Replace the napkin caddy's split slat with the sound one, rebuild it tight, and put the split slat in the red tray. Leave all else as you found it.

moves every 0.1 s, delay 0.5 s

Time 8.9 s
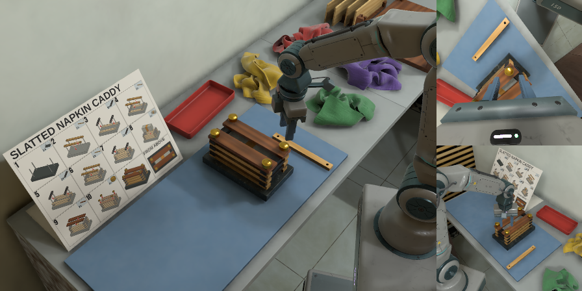C547 R545728473500600500498500400042e601621426

hold
hold
hold
hold
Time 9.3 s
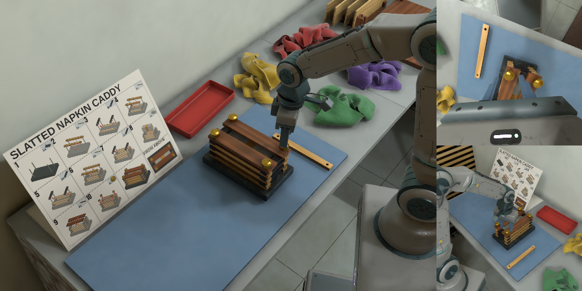C547 R546733473500600500470500405042e599622427

hold
R500508500
R500516500
R500518500
R500514500
R501508500
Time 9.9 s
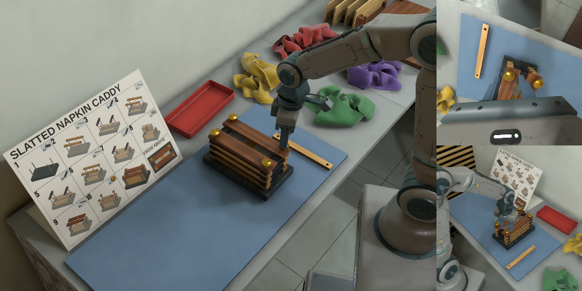C547 R545734473500600500470500405042e598622428

hold
hold
hold
R500500500500496500460
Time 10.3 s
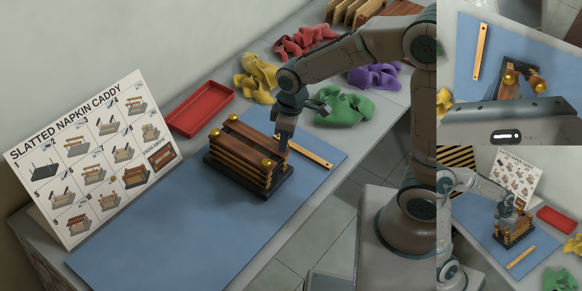C547 R545739473500600500470500405042e595623430

R499500500500489500460
R500500500500471500461
R499500500500454500500
R499500500501445500500
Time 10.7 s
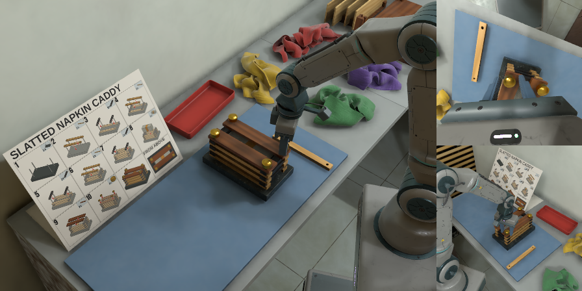C547 R546741473500600500470500405042e594623430

R499500500501443500500
R500500500500443500500
R500500499500443500500
R500500499500443500500
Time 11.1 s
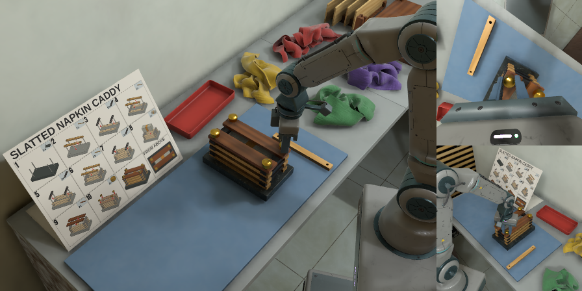C547 R546741473500600500499500400024e594623430

R500500499500443500500
R500500499500443500500
R500500499500443500500
R501500499500443500500
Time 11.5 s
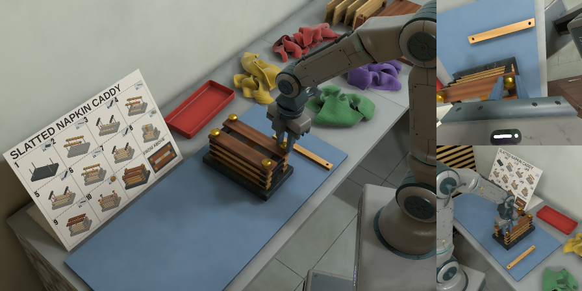C547 R546741473500600500573500432024e595623431

R501500499501443500500
R501500499501443500500
R501500499500443500500
R501500499500443500500
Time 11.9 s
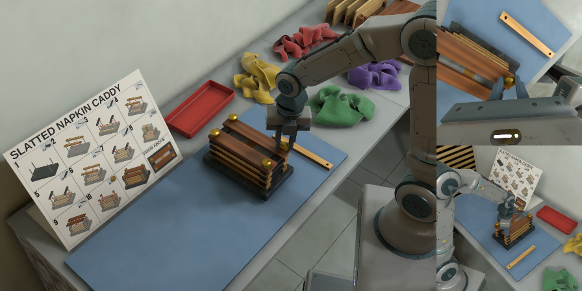C547 R545741473500600500600500508024e596623433

R501500499500443500500
R502500499501443500500e505500505
R502499499501443500500
R502499500501443500500
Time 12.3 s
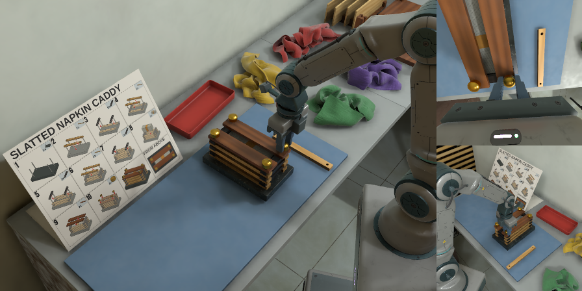C547 R545741473500600500552500585024e597623434

R502499500501443500500
R501499500501443500500
R501499500501443500500
R501499500501443500500
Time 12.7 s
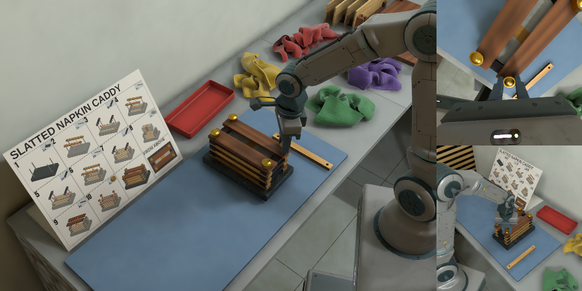C547 R545741473500600500471500596024e599623436

R501499501501443501500
R501499501501443501500
R500499501501447501500
R500499501501467501500
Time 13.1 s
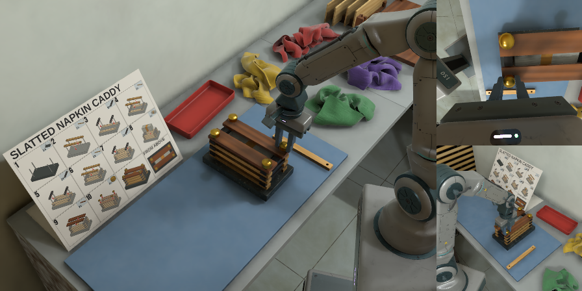C547 R545741473500600499410501543024e600623438

R500499501501488501500
hold
hold
R500499501500504501511
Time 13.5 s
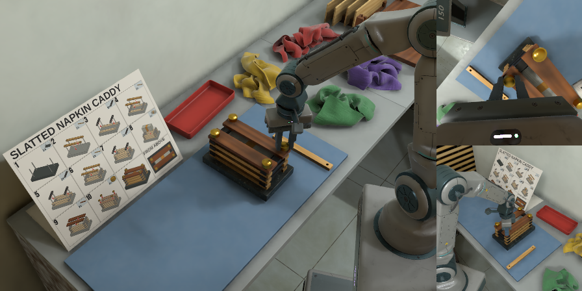C547 R545741473501600499407500464024e601624440

R500499501500511500500
R500500500500529500500
R500501499500546500500
R500500499500555500500
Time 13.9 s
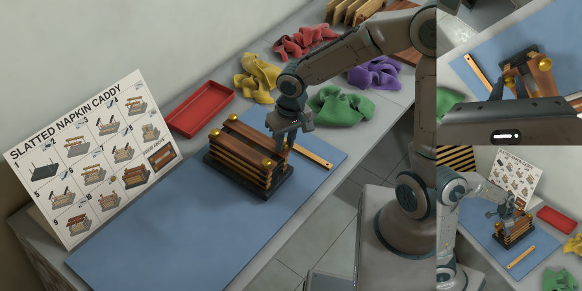C547 R546741473500600500411500454024e602624440

R500500500500557500500
R500500500499557500500
R500500500499557500500
R500500500499557500500
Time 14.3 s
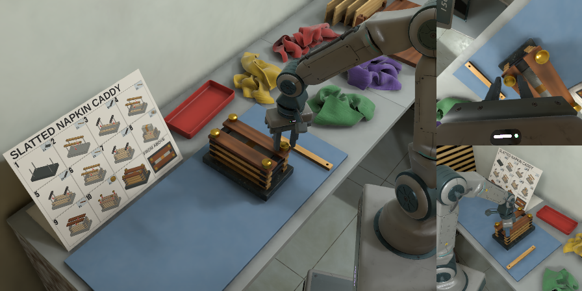C547 R545741473500600500402500481035e601623439

R500500500500557500500
R500500500500557499500
R500500500499557500500e499500500
R500500500499556500500
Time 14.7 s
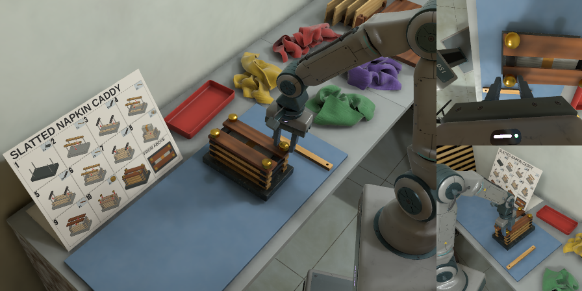C547 R546741473500600500420500560035e600623437

R501500501499557500500
R500500499500557500500
R500500500500557500500
R500500500499557500500
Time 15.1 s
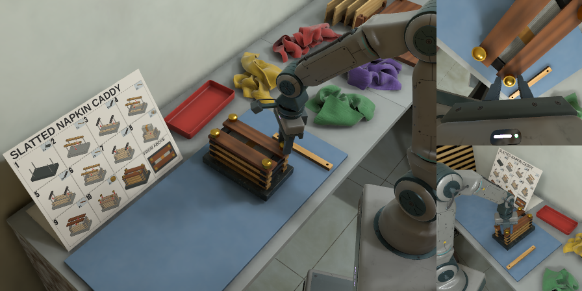C547 R545741473500600500501500600035e598623435

R500500500499557500500
R500500500500556500500
R500500500500556500500
R500500500499557500500
